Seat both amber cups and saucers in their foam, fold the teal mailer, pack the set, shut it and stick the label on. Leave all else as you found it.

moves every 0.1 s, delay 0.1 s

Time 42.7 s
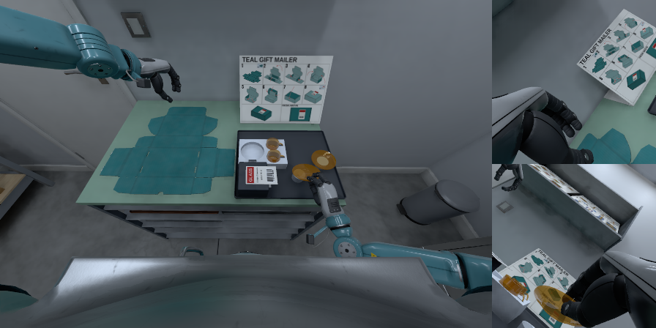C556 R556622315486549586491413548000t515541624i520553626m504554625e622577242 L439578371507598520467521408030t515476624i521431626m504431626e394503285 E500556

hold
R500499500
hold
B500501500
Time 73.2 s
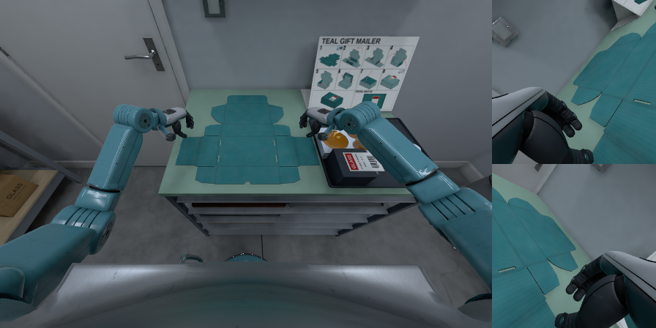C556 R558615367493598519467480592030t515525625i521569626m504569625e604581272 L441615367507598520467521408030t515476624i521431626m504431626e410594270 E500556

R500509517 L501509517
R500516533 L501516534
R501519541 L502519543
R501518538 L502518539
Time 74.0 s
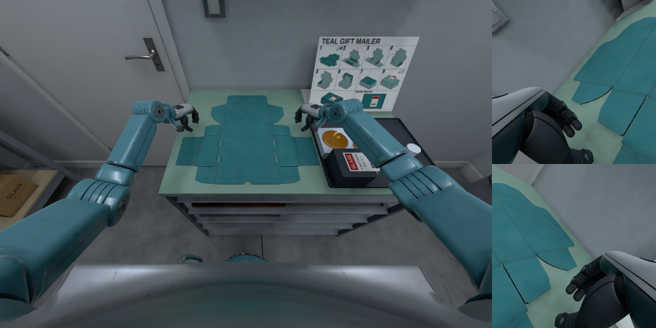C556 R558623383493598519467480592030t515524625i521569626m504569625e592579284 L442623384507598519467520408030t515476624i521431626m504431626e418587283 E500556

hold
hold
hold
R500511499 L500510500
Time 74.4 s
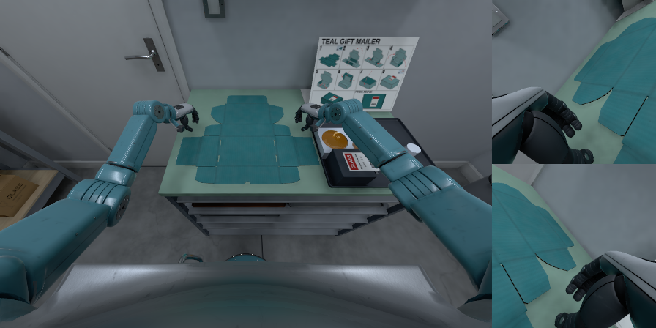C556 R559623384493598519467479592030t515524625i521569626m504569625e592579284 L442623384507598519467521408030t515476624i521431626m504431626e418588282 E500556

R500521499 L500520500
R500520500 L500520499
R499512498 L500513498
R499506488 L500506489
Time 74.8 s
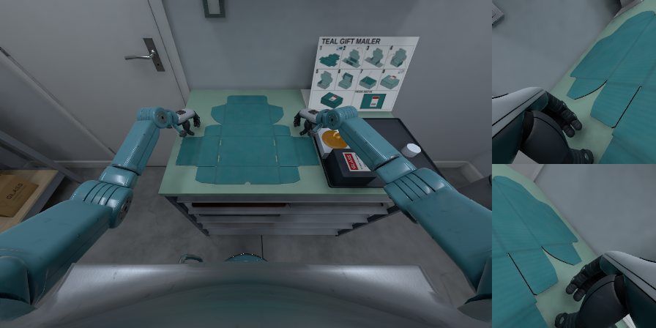C556 R558630383493598520467479592030t514525625i521569626m504569625e591581283 L442629384507598520467521408030t515476624i521431626m504431626e419589282 E500556

R500503478 L500505477
R501503472t501498500 L499504471
R501502470 L500504470t500504501
R500502470t501496501 L500503470t500506501
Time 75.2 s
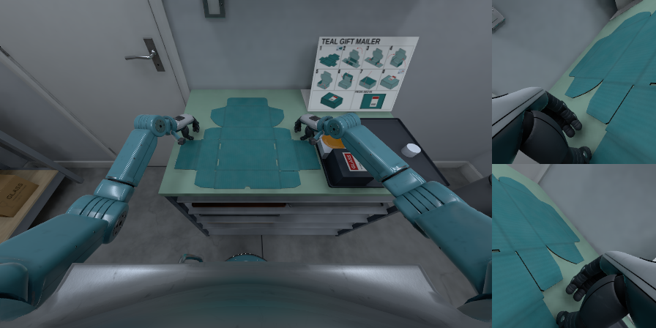C556 R558630373493598520467479592027t515527624i521569626m504569625e597585275 L442630374507598520467521408026t515472624i521431626m504431626e415595273 E500556

R500502471t501495501 L500503470
R500502471 L499503470t501507502
R500502471t501494501 L499503470t501507502
R500503471 L499504471t501508502
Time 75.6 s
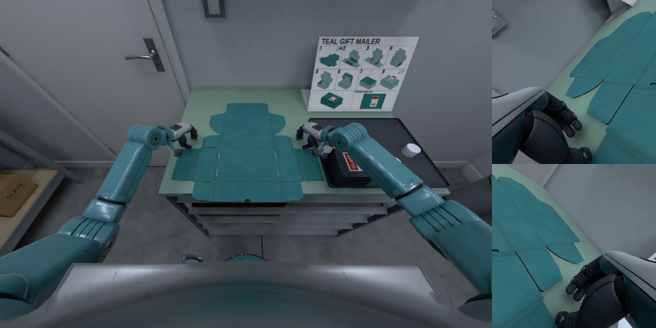C556 R558630361493598520467479592028t515526624i521569626m504569625e603587266 L442629362507598520467522408027t515473624i521431626m504431626e411599262 E500556

R501503471t500494501 L500504471t501508501
R500503470 L500504470
R500503470t500494501 L500504469t501509501
R500503470t500493501 L500504470
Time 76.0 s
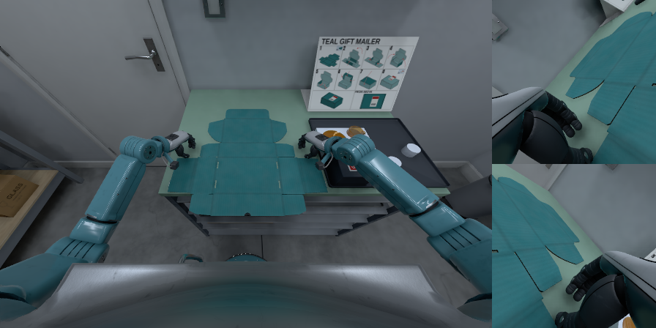C556 R558630349493598520467479592029t515526624i521569626m504569625e608587256 L442629350507598520467522408029t515475625i521431626m504431626e407601251 E500556

R500500473 L499502473
R500489485 L499490485
R501477498 L500478497t500507500
R500480504t500501500 L500480503t500500499
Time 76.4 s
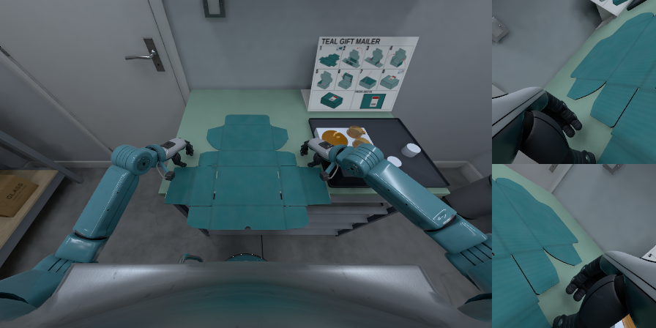C556 R558625343493598520467479592035t515520625i521569626m504569625e612586252 L442625343507598520467521408036t516482625i521431626m504431626e405601247 E500556

R500492502t500504499 Lt499495499
hold
Lt499496500
R499499498500499500500t500499500i500503500m500503500 L500499501500502500500t500499500i500499500m500498500
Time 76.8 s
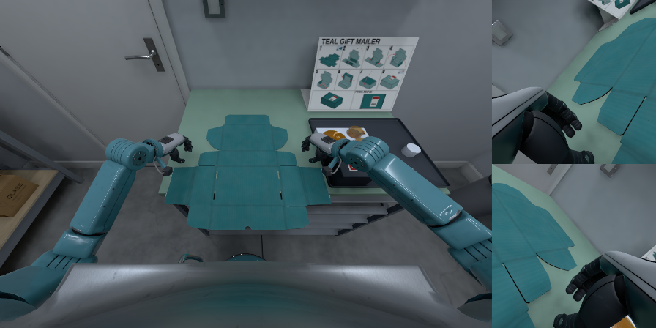C556 R558623343493598519467479592031t515523624i521569626m504569625e612585253 L442623344507598519467521408031t515477624i521431626m504431626e404601248 E500556

R490497489499492499500t500497500i500504500m500504500 L502498503502507498500
R481495479498485498500t500498500i500503500m500503500 L503498504505513496500t500502500i500498500m500498500
R476494474497481498500t500494500i500506500m500506500 L503498504506516495500i500498500m500498500
R476494473497480498500t500498500i500502500m500502500 L503497505506517495500i500498500
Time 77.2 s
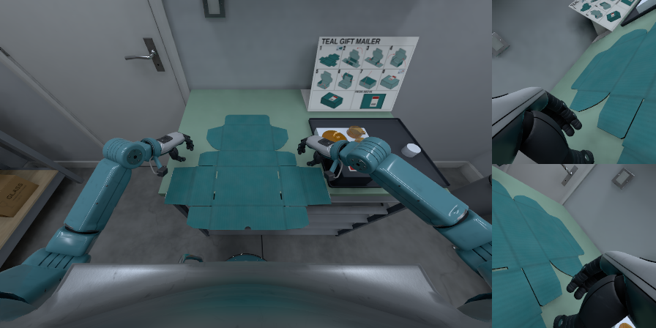C556 R552621336492598516450482585038t515521624i521574626m504574625e615582253 L443622345515596523454527416034t515478625i521429626m504428626e400598249 E500556

R475494473497480498500t500493500i500506500m500506500 L504497505506517495500t500502500i500497500m500498500e490491506
R475494473497481498500t500498500i500501500m500501500 L504497505506517495500i500498500e493493508
R475494473497481498500t500493500i500506500m500506500 L504498505507517495500t500503500i500497500m500497500
R475495473497481498500t500499500i500501500m500501500 L503498505507517495500t500502500i500499500m500499500
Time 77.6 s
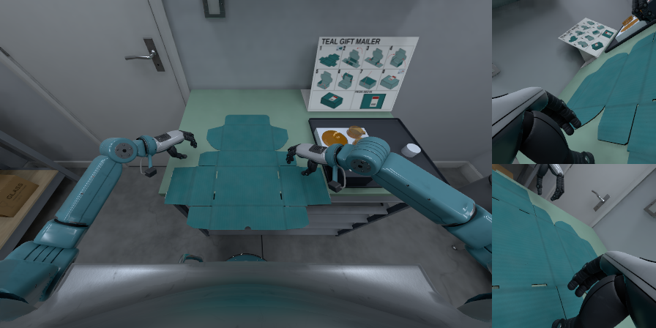C556 R541619324492599510428487568047t515516624i521578626m504578626e616579256 L445621347527592526437538433039t515480624i521426626m504426626e396595252 E500556

R474496474497481498500t500494500i500506500m500506500 L503499504506517495500t500504500i500497500m500497500
R472498474497481498500t500498500i500501500m500501500 L504500504506517495500t500502500i500499500m500499500
R470501475497482498500t500493500i500507500m500507500 L505501504506517494500t500504500i500496500m500496500
R468504475498483498500t500498500i500502500m500502500 L504501503506517493500t500501500i500499500m500498500
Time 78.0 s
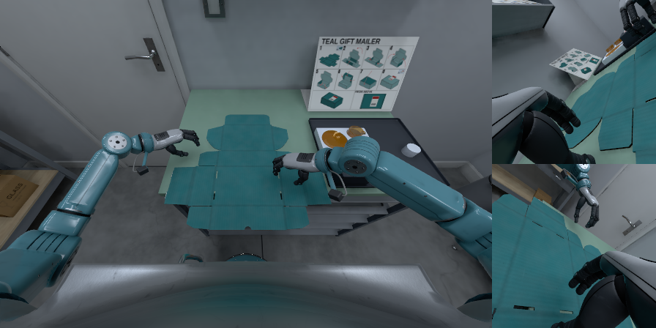C556 R530618313493600504412492547056t515511624i521582626m504582626e613580260 L447620349541587526426548453044t515483624i521424626m504424626e398594258 E500556

R466506475499483498500t500493500i500507500m500507500 L504501503505517493500t501504500i500496500m500496500
R465507475499484498500t500498500i500502500m500502500 L504502502506517494500t501501500i500499500m500499500
R465508476499484497500t500493500i500507500m500507500 L505503502506517494500t500504500i500496500m500496500
R465509477499484497500t500497500i500503500m500503500 L505504502506517494500t500502500i500499500m500499500
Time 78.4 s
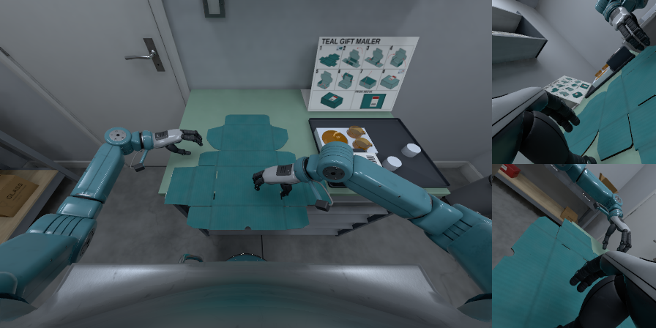C556 R515621302497600502403496524067t515506625i521588626m504588626e604586266 L450621350555581521423559477050t515486624i521421626m504421626e404592267 E500556

R464509477499484498500t500492500i500507500m500508500 L504504502505517494500t500505500i500496500m500496500
R466510477499485498500t500497500i500503500m500503500 L503504502505516494500t500502500i500498500m500499500
R474515482499488498500t500492500i500507500m500507500 L504505501504512496500t500503500i500496500m500497500
R485520489501492499500t500491500i500509500m500509500 L505506500502508498500
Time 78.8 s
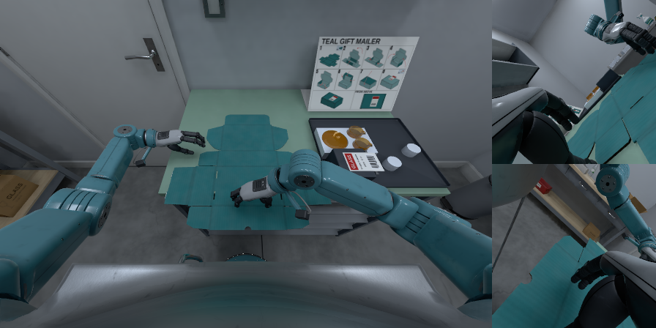C556 R502625293500600500400500503080t515499625i521595626m504594626e592591272 L452622350566574514426567499056t515489625i521417626m504418626e411586280 E500556

R493520494505497500500 L505505500
R498517496511499500500 L504504500500501500500
R500514496516500500500 L503504500
R501512497517500500500 L505503500
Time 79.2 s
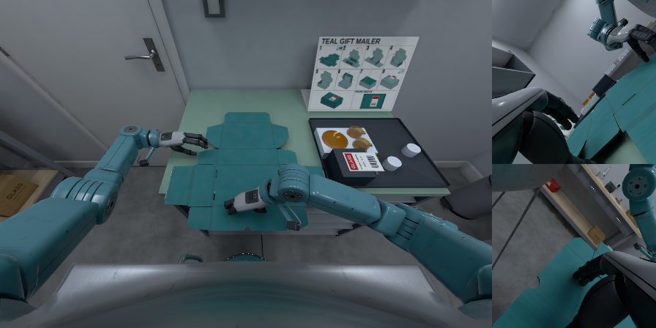C556 R500633292500599514400500500096t515491624i522602625m504602626e592594267 L454624350567573512426567502059t515490625i521416626m504416626e413585283 E500556

R500508498511500500500 L517501501
R500503500503500500500m500500499 L527500500
R500497502493500500500 L520501500
R501491504486500499500 L507500500
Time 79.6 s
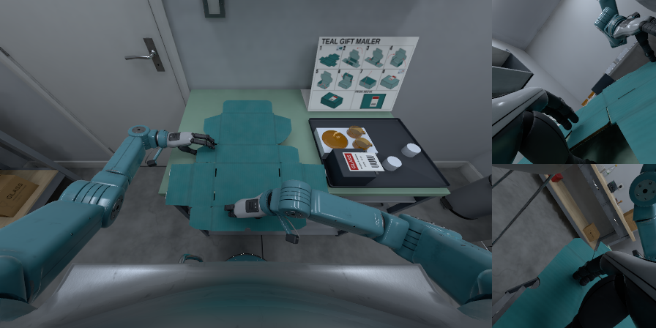C556 R500634292500598520400500500096t515491624i522602625m504603625e592595265 L461625350567574512426567502059t515490625i521416626m504416626e415588281 E500556

R500483508484500499500
R500476514487500500500
R502475526493501500500m500500501
R505478538 Lt500501500
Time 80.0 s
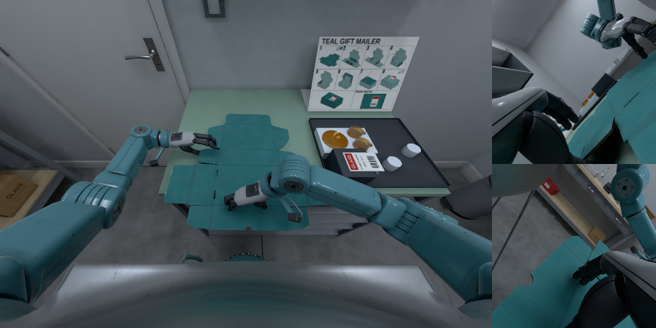C556 R501625297500600503400500500096t515491624i522602625m504603625e590590274 L462624350567573512426567502059t515490625i521416626m504416626e416588281 E500556

R508487546501501500500
R510496550504501500500
R511501551505502500500
R510503549505502500500
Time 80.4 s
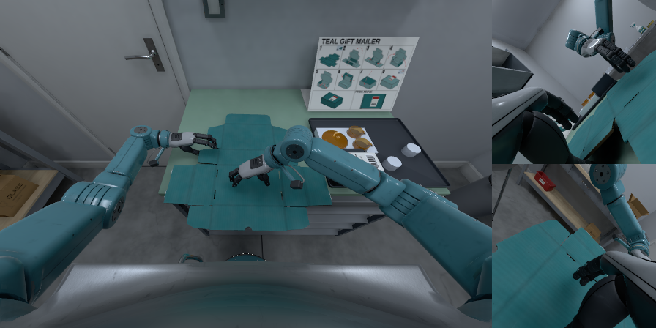C556 R504622318500600506400500502096t515491624i522602625m504603625e589584281 L462624350567573512426567502060t515491624i521416626m504416626e416588281 E500556

R508509536504502500500
R505516520503501500500
R502520508
R500521502
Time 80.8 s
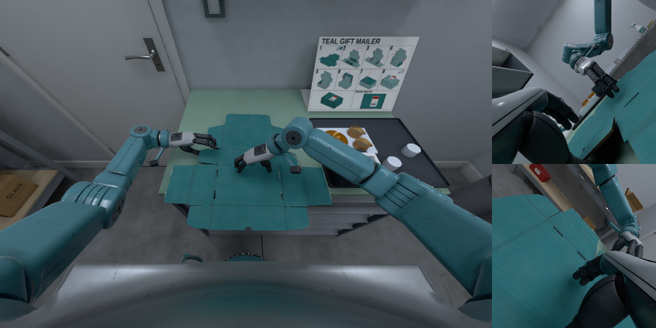C556 R507628328500600510400500504096t515491624i522602625m504603625e587584282 L462624350567573512426567502060t515491624i521416626m504416626e416588281 E500556

R500514500
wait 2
Lm500499499
Ri499500500 Lt501501499
R501507500
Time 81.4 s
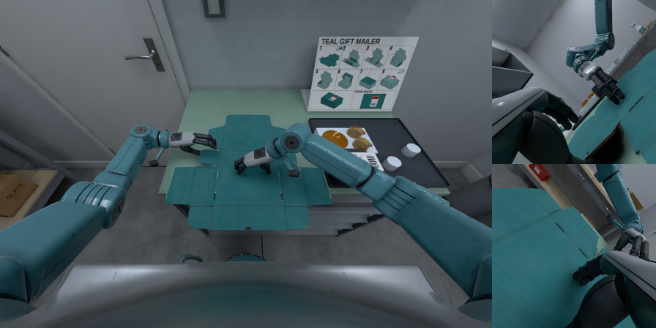C556 R506631329499599511400499504096t515491624i522602625m504602625e586585282 L462624350567573512426567502060t515491624i521416626m504416625e416588281 E500556

R501510500t501501500
R501512499
R502514499
R502514499 Lt500499501
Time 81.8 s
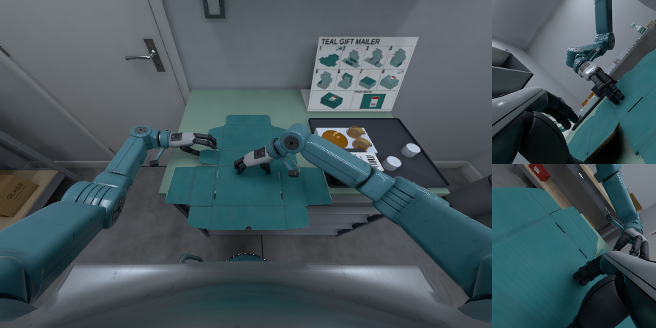C556 R506631329499599512400498504096t515489623i521602625m504601625e586586282 L462624350567573512426567502062t515492624i521416626m504415625e416588282 E500556

Rt501503501
Rt501504501 Lt500498501
Rt501505501m500502501
Ri501501500 L502499501500500501500
R502516499t502506501m500503502 L513489499500502504500t500498500
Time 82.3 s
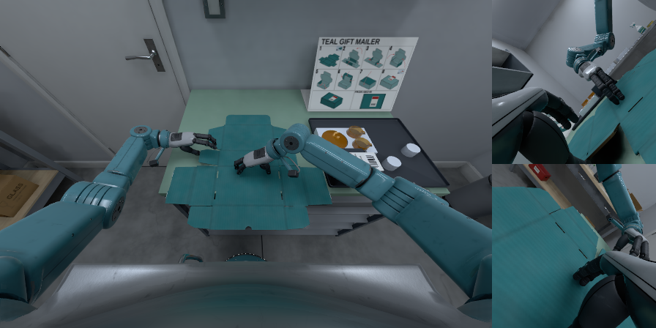C556 R506631329499599512400498504096t515489623i521602625m504601625e586586282 L462624350566574512426567502061t515492624i521416626m504415625e415588281 E500556

Rt502507501 L525478497499503507500
L534477498499502508500
R502517499m499503501 L538484500500501508500
Rt501506501m499503501 L541496501500500508500
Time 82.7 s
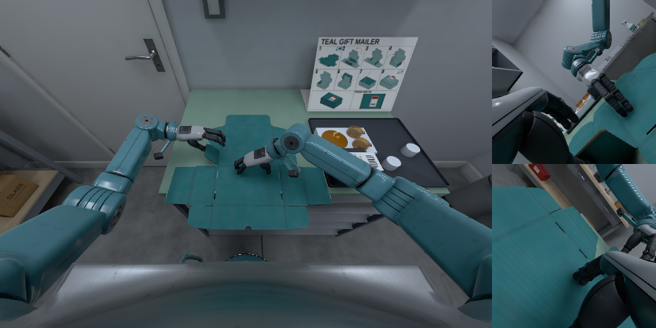C556 R506631330499599512400498504096t515490623i521602625m505602625e586586282 L474616349558581510418558504061t515491624i521416626m504415625e416590280 E500556

L541507502500499508500t501497500e513501504
L536519502500499506500
L529525501
Rm498503502 L517519501499500501500
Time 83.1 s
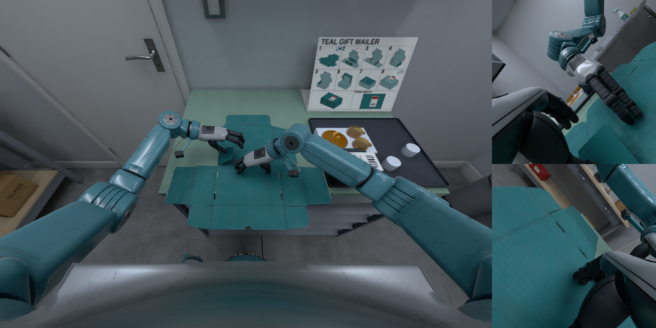C556 R506631330499599512400498504096t515491623i521603625m505602625e586586282 L489622349550586510414550503059t515490624i521416626m504415625e423591282 E500556

L503506502t500499500
L483488503500500498500
Rm498503501 L466477505500500495500i500501499m500501500
L456483509500500493500
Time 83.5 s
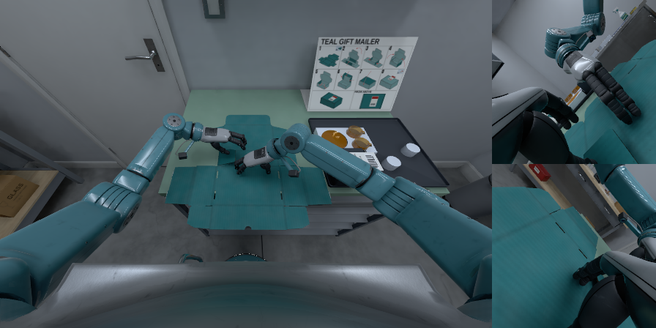C556 R506631329498599512400498503096t515491623i521603625m504602626e586586282 L484619349552585510415552503058t516489624i521416626m504415625e420590281 E500556

L457497513500500492500t500498500i500501500m500503500
Ri499500500 L471506514498500495500t500497500i500502500m500501500
L488507513497499499500t500490499i500507500m500503500
L498507512496498502500t499497500i500505500m500504500
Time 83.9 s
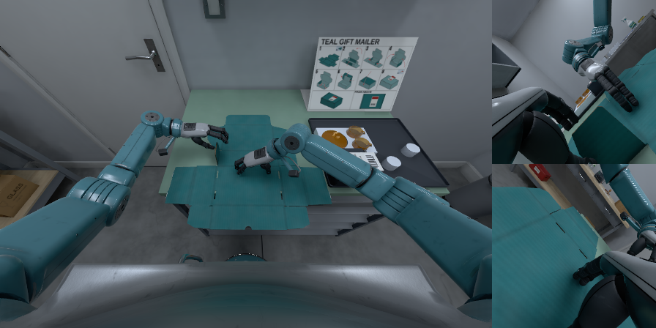C556 R506631329498599512400498503096t515491623i521603625m504602625e586586282 L472618354558581509419558502052t516485624i521419625m504417625e418586285 E500556

L499508512496497503500t500494500i500504500m500503500
L498509512496497503500t501485498i500510499m500507499
Ri500499500 L499508512496497503500t500497500i500504500m500504500
L500508511496498503500t499500500i500504500m500504500
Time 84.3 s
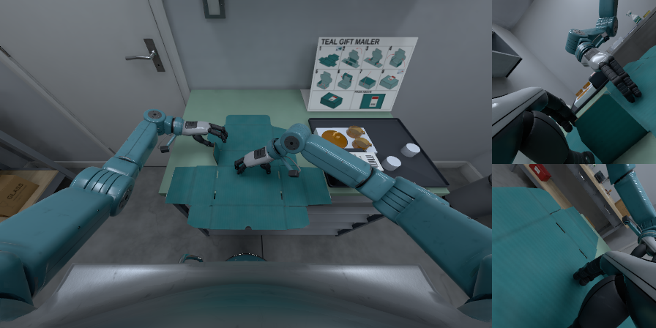C556 R506631329498599512400498503096t515491623i521603625m504602625e586586282 L472621358555583507417555495033t516474623i521428625m504424624e421582289 E500556

Ri501499500 L502508509497498502500t499505501m500504501
L512506505t500498500i500502500m500500501
L520502499501499499500t500501500i500500501m500501500
L515493489506499495500m500501500
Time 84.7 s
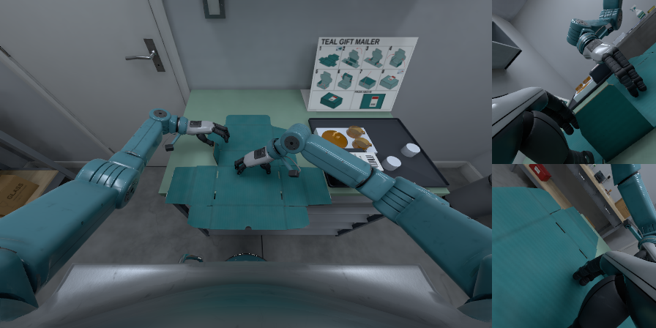C556 R506631329498599512400498503096t515491623i521602625m504602625e586586282 L476623359554584506416554493035t515477624i521428625m504426626e424582290 E500556

L503484481510499491500i500499500
L496479477513499488500
L496479475514500487500m500501500
Rm498504500 L497483473514500487500t506500501
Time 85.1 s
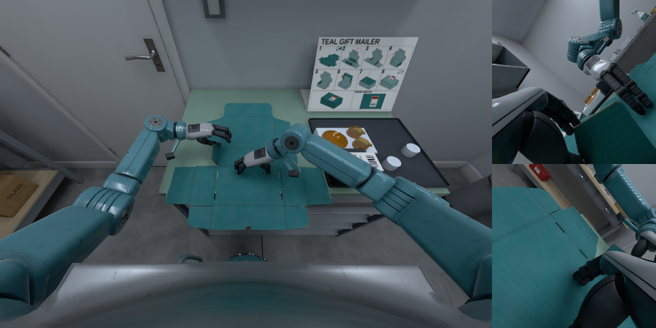C556 R506631329498599512400498503096t515491623i521602625m504602625e586586282 L477614351565573521425566503036t509479624i521428625m504427625e418594276 E500556

L496487471514501487500t508500501e491520464
L496492468514502487500t509500501e494518464
L497496467513502487500t510501501
L497501465511502489500t511501501
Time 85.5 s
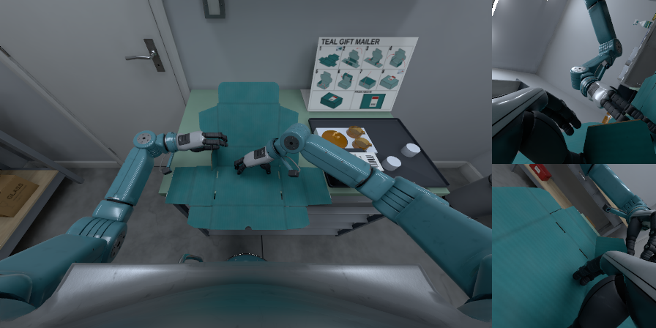C556 R506631329499599512400499503096t515491623i521602625m504602625e586586282 L476608339577554533438576519034t511477624i521427625m504428625e415601262 E500556

Rm498504501 L498505466508502491500t511503501
Ri500499500 L498506478504501495500
Ri500498501 L500504496t507505500
Ri500497501 L501500522494499504500t505505500
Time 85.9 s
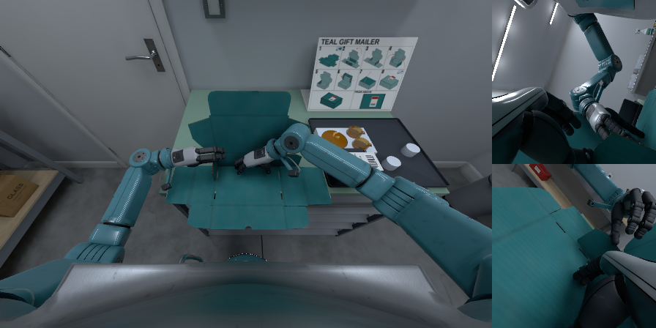C556 R506631330499599512400499503096t515491623i521602625m504602625e586586282 L476608330581545537444579526033t519476624i521427625m504428625e416605253 E500556

Ri500496501 L503498542488499509500t503505500
Rt502505501m498504502 L503502548485498511500t501507501
L502507544485498512500t500508501
Ri500496501 L502512540485498513500t500507501
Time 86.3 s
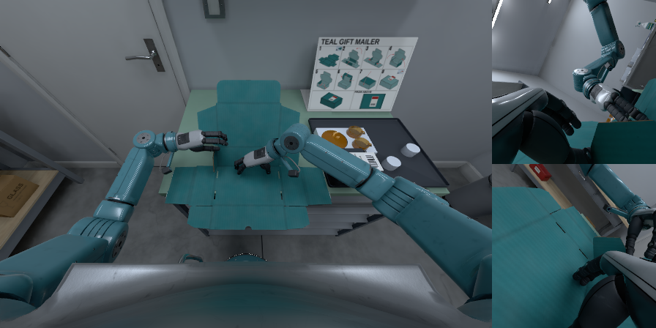C556 R506631329498599512400498503096t515491623i521601625m504602625e586586282 L477608346573562528433573511035t519478624i521427625m504428625e416597270 E500556

Ri500496501m499504501 L498513536486499512500t499506501
Ri500496501 L479507524491499507500t498503500
Ri500496501 L462500511496499503500t497498500
Ri500496501 L469498504t497496499
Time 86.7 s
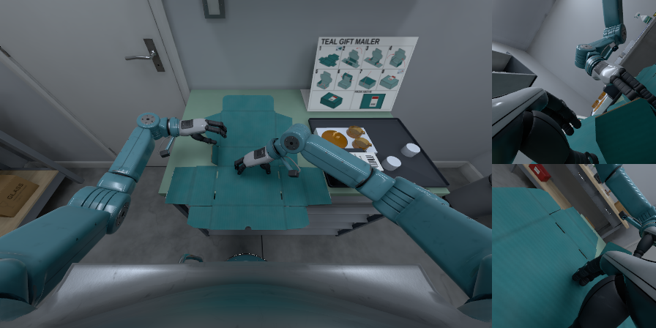C556 R506631329498599512400498503095t515490623i521599626m504602626e586586282 L469611355565573520425566501041t517483625i521427625m504428625e415589280 E500556

Ri500495501m498505500 L487500503
hold
L500501502t499499500
Rt502506501i500494501m499505500
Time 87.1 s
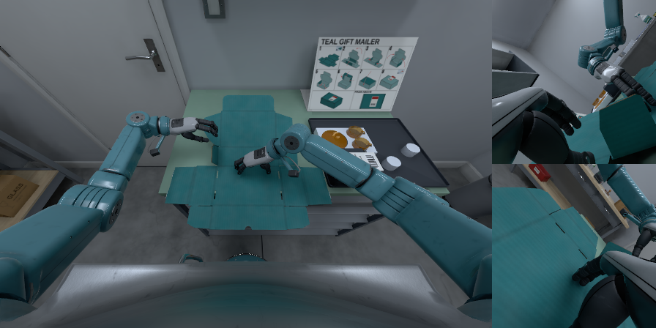C556 R506631329498599512400498503096t515490623i521599626m503605626e586586282 L466611355565573520425566501037t516479624i521427625m504428625e414589280 E500556

hold
Rm501498500
Ri499493502m501496500
Ri499492502m501496500 L500502503
Ri499491502m501496500 L500503504
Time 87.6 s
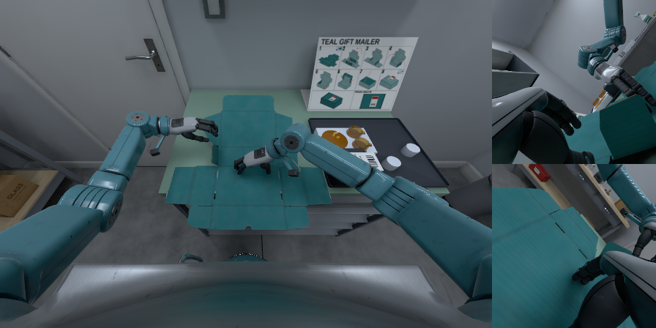C556 R506631329498599511400498503096t515490623i521599626m503604625e586586282 L466611356565573520425566501036t515479624i521427625m504428625e414589280 E500556

hold
Rm501497500
hold
Ri499492502
L493501497
Ri499493501 L477501485501501500500
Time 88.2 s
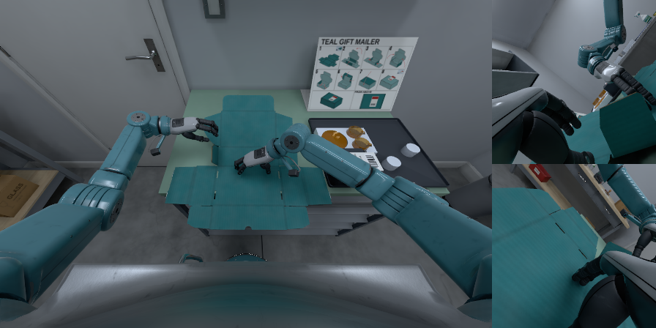C556 R506631329498599511400498503095t515490623i521599626m504602625e586586282 L466611356565573520425566501036t515479624i521427625m504428625e414589280 E500556

L466502471503501501500e470509469
Ri500495501 L468505460505502502500e467513457
Ri500497501 L476507453506502503500t500499500i500501500e471513452
Ri500499500 L480509451506503503500e475510449
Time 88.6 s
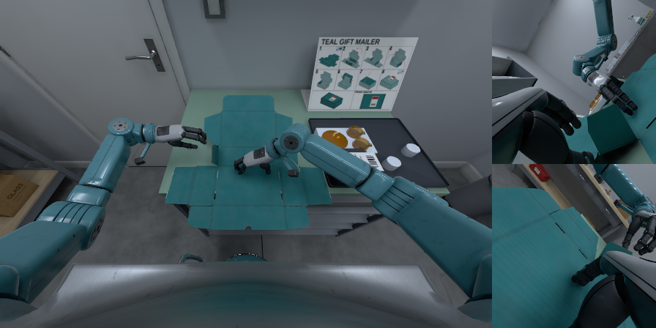C556 R506631329498599511400498503095t515489623i521597627m504601625e586586282 L454612342564574523423564506036t515479624i521427625m504428625e401593264 E500556

Ri500499500m500500501 L482508452507503502500
Ri501500500 L486508455507502501500t500492498i500504499m500503499
Ri500501500m500500501 L493508459506501500500t500496500i500503500m500504500
Ri500502500 L499507463506501499500t500493499i500504500m500502500
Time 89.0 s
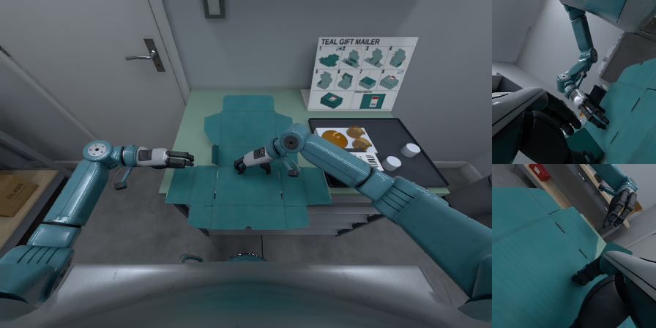C556 R506631329498599511400498503095t515490623i521597627m504602625e586586282 L447615322562573529422560514030t515475624i521430625m504429625e394596243 E500556

Ri500503500 L502507467506501499500t500502501i500499501
R502517499i500503499 L503507469506501498500t500498500i500504500m500505500
Ri500503499 L505507469506500498500t500496499m500503499
L507508469506500498500t500501500i500501500m500501500
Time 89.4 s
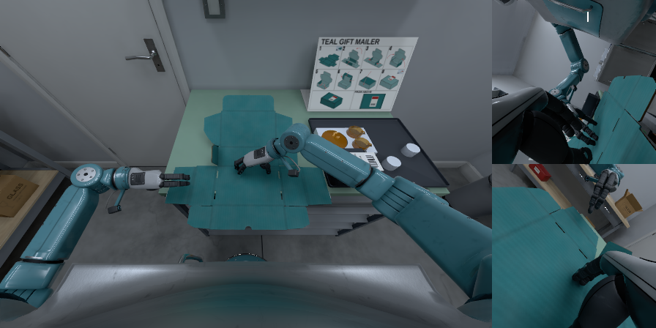C556 R506631329499599511400498503096t515491623i521600626m505603625e586586282 L448617307563569536423560521025t515473624i521433625m504433625e394597227 E500556

Rt501505501i500503500 L509509470507499500500t500497500i500504500m500504500
Ri500503499 L512510471510497504500t500499501i500504500
Rm499499501 L515511472512495508500e511494456
L518512472513494509500t500498500i500501500m500501500e515492454
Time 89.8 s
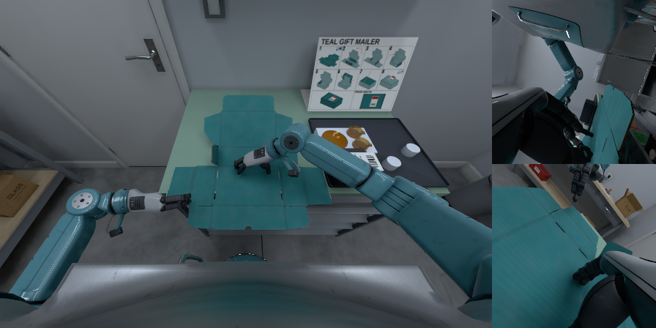C556 R506631330499599512400499503096t515490623i521601626m505602625e586586282 L453621294560565547420555525018t515470624i521437625m504437625e399596210 E500556

L519513473514493510500t501491497i500506498m500503499
Ri501503499 L520514474514493510500t500499500i500501500m500501500
Ri501504499 L520514474514493510500t500497500i500502500
Rm499500502 L521514474514493510500t500491498i500505499m500503499
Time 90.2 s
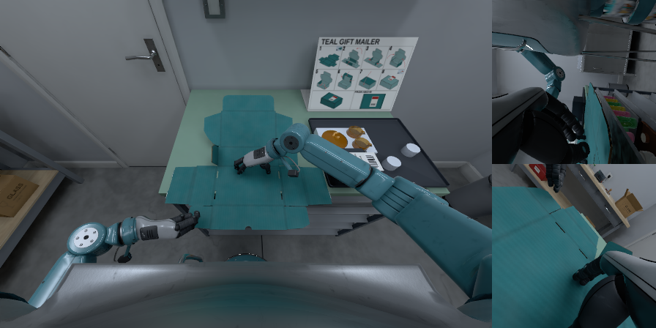C556 R506631330499599512400498503096t515490623i521601626m504602625e586586282 L460626283544561565411537526011t516466623i521441625m504439625e410591190 E500556

L521514474514493511500t499502501i500499501m500500501
L520514475514493511500t499503501i500497501e530476463
L521517479513493509500e518479475
L523525488510495507500i500498500m500499500e508492490
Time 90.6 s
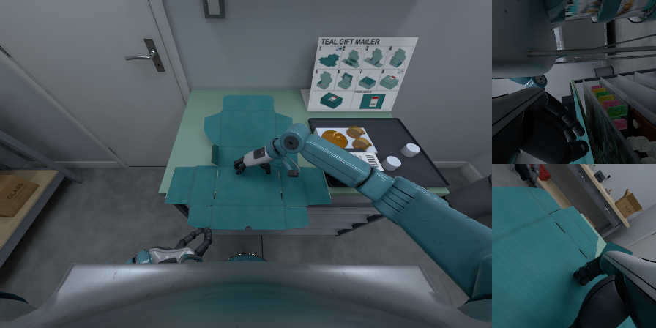C556 R506631330499599512400498503096t515490623i521604625m504602625e586586282 L468631273528551581404517522012t515466624i521440625m504439626e422582175 E500556

Ri500499500 L524529502506497505500e500509507
Rm499500502 L521525521e498524523
Ri500499500 L516515530499502500500
Ri500499500 L507496524493506497500
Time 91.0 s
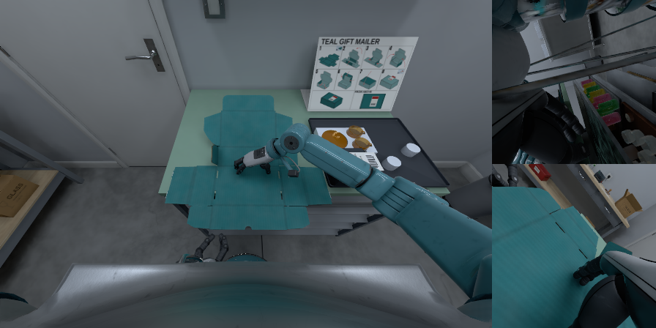C556 R506631329499599512400498503096t515491623i521604625m504602625e586586282 L477641276521546586402510519014t515467624i521439625m504438625e422590182 E500556

L501482513488509495500
Ri500499501 L497476507486510493500
L497475508485509492500
L498476510485509492500m499501500
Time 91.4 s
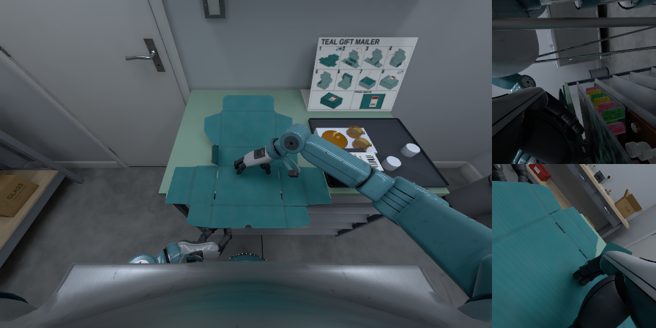C556 R506631330498599512400498503096t515491623i521603625m504602626e586586282 L479635280535557575406521528014t515467624i521439625m505438626e413594192 E500556

L498477512484508493500
Rm499501501 L498477516482506494500
R503518498t501505500 L498477520481503495500m499502499e492514537
Rm500501501 L499479523481502496500
